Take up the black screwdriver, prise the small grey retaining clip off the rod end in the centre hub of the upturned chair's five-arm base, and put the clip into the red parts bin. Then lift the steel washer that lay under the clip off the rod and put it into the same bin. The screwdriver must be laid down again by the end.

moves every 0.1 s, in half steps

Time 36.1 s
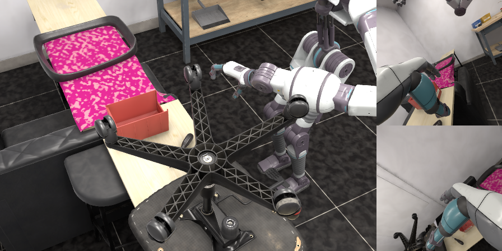C545 R488661641500533405404526509119t521486652i530630654m506630655e505714774 L530779586472591530566541437093t522497654i533384655m509383654e655725492

L507392532525498479500t499490500i500508500m500511500e489466492
L494390528525494476500t500489500i500510500m500511500
L485388521522490474500t500490500i500510500m500511500
L477394515519488470500t500491500i500510500m500511500
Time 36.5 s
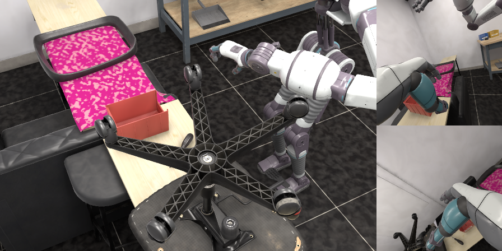C545 R488662641500533406404526509119t521486652i530630654m506630655e505714774 L529757591486589543577537448067t521484654i533396655m509398655e651719490

L469396509518486468500t500492500i500511500m500511500
L459404502515484469500t500492500i500511500m500511500e439468495
L450412494511480468500t500492500i500511500m500511500e436462496
L447418489508480469500t500491500i500511500m500511500e434464499
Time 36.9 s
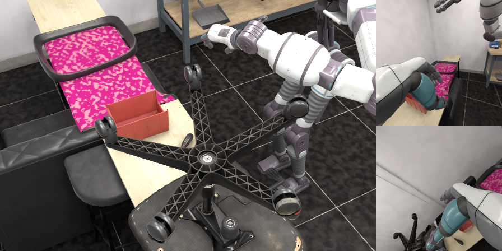C545 R488662641500533406404526509119t521486652i530630654m506630655e504715774 L521737592501586551589522461043t521474654i533410655m509412655e639712489

L445422485507478470500t500490500i500511500m500505500e433464504
L442430478504478471500t500495500i500505500m500505500e435464505
L438436473502476470500t500496500i500504500m500504500e434462506
L436442469501476471500t500498499m500502499e434458509
